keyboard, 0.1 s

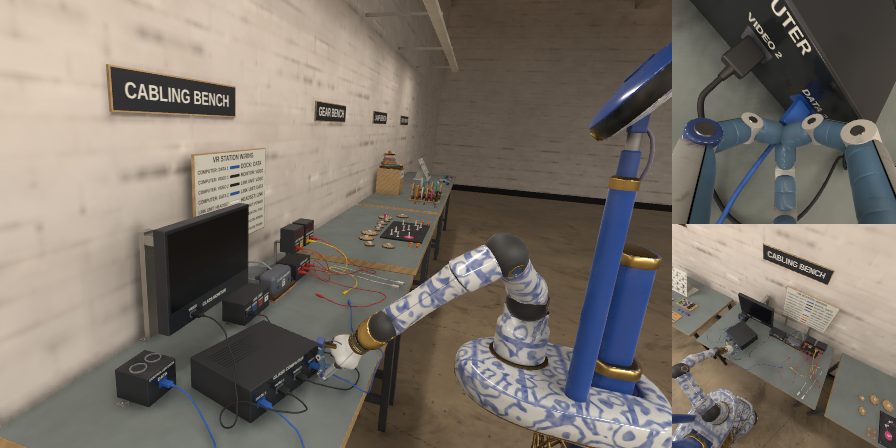R -2 658 994, -58 73 37, 28 -24 93, 0, tips 0 -8 134, 5 3 132, -8 6 135. Base. Camera 702, 1 24 97, 100 -6 0

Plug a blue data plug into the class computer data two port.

> z11 thumb 0 -11 4 index 12 7 6 middle -12 7 6
